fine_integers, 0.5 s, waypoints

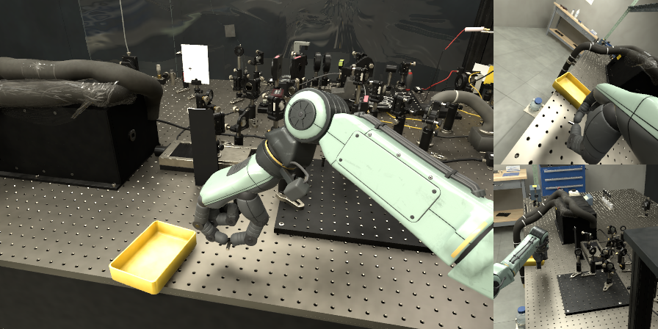R 371 486 37, 0 0 -100, 5 100 0, 0, tips 23 44 128, 25 66 130, 8 53 79, -13 50 70. Camera -72 367 438, 86 17 -48, 20 -98 0
37075,48617,3665,778,31389,-21,0,2256,4401,12788,2477,6649,13043,845,5290,7857,-1345,4955,7035

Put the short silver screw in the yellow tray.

36928,49666,4139,2820,31236,682,27,2304,4662,12663,2562,6424,12914,843,5311,7820,-1345,5021,6938
